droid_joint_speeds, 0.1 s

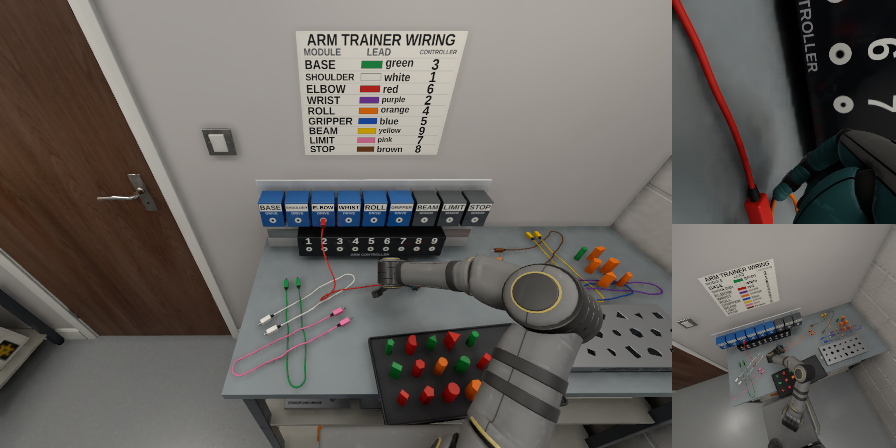R joints 45 50 58 112 66 -63 -111, 532 -84 20, -5 -58 -81, 100 -9 0, 13, tips 13 21 104, 13 58 105, 5 36 62. Torso joints 534. Base. Camera 25 158 667, 77 -1 -63, -1 -100 0

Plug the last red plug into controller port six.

[-0.02, 0.01, -0.03, 0.00, -0.02, 0.01, 0.03, 0.84, 0.000, 0.000, 0.000, 0.000, 0.000, 0.000, 0.000, 0.000, 0.000, 0.000, 0.000, 0.000, 0.00]
